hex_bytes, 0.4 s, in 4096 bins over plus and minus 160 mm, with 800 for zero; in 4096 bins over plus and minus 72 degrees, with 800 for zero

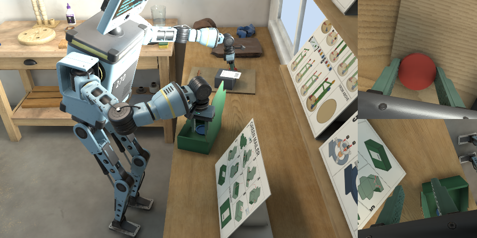R 51 901 1175, 0 100 5, -94 -2 35, 44. L 309 1112 2088, 21 98 -5, -17 -1 -99, 54. Base. Camera 1938, -2 58 81, 100 4 0

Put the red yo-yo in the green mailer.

80080080080080080099B86E815601803802800952800800800
